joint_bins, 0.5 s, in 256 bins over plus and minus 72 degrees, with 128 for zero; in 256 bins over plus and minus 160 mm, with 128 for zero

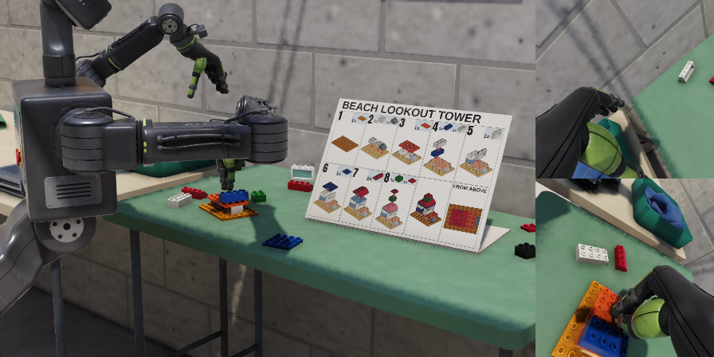R joints 89 11 -90 89 103 -54 -24, 410 131 66, 1 3 -100, -13 99 3, 0, tips 14 41 124, 24 48 125, 5 50 125, -10 41 63, -22 39 58. L joints 95 74 -60 108 71 -100 49, 451 414 249, 0 0 -100, -92 -39 0, 96, tips 15 12 123, 21 -106 124, 4 -106 125, -13 -107 122, -28 -104 102. Torso joints 288. Base. Camera -160 -1637 564, 34 90 -25, 93 -36 -1

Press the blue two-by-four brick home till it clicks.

130 137 128 134 132 125 124 0 128 128 128 128 128 128 129 128 128 128 128 128 129 128 127 128 128 128 128 128 128 128 255 128 128 128 128 128 128 128 128 128 128 128 128 128 128 128 129 128 128 128
